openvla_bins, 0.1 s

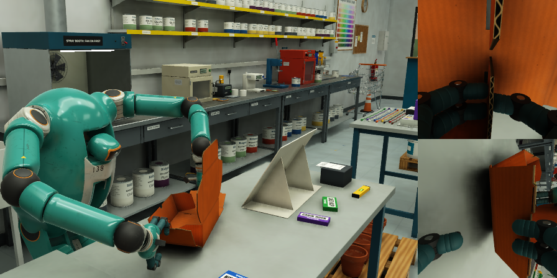R -135 301 1204, 22 30 93, 14 -95 28, 49, tips 0 -34 131, 12 33 132, -12 33 132. L -1 256 1561, 11 97 20, 25 -22 94, 0, tips 0 10 128, 12 -6 129, -12 -6 129. Base. Camera 1438, 1 -97 -23

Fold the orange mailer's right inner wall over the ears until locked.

129 128 133 128 128 128 100 128 128 128 128 128 128 128 128 128 128 128 128 128 128 128 0 128 128 128 128 128 128 128 128 128 128 128 128
